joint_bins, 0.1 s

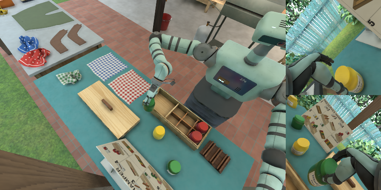R joints 43 85 -30 128 81 -79 76, 479 -289 968, 5 1 -100, 99 10 5, 48, tips 14 9 105, 18 70 106, 4 71 106. L joints 69 31 -15 41 53 -69 24, 746 309 891, 6 0 -100, -100 0 -6, 77, tips 12 6 105, 18 -84 105, 3 -84 106. Torso joints 219. Base. Camera 843 -75 1646, -44 -33 -83, -68 73 7

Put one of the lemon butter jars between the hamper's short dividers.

128 128 128 128 128 128 128 106 128 128 128 128 128 128 128 128 128 128 127 127 126 127 131 127 245 128 128 128 128 128 128 128 128 128 128 128 128 128
